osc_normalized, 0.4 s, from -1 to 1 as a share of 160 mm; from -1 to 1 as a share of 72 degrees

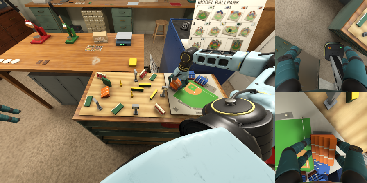R 364 -504 61, 0 0 -100, 97 23 0, 51, tips 18 -32 131, 19 35 131, -19 35 131, -19 -32 131. L 466 306 248, 0 0 -100, 0 -100 0, 112, tips 19 66 131, 19 -66 131, -19 -66 131, -19 66 131. Base. Head -32 53. Camera 116 -40 580, 51 -32 -80, -53 -85 0

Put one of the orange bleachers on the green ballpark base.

[-0.005, 0.003, -0.031, 0.001, 0.001, -0.015, 0.36, 0.000, 0.000, 0.000, 0.000, 0.000, 0.000, 0.000, 0.000, 0.000, 0.000, 0.000, 0.000, 0.000, 0.000, 0.000, 0.000, 0.000, 0.000, -1.00, 0.000, 0.000, 0.000, 0.000, 0.000, 0.000, 0.000, 0.000, 0.000, 0.000, 0.000, 0.000, 0.000, 0.000, 0.000, 0.000, 0.000]
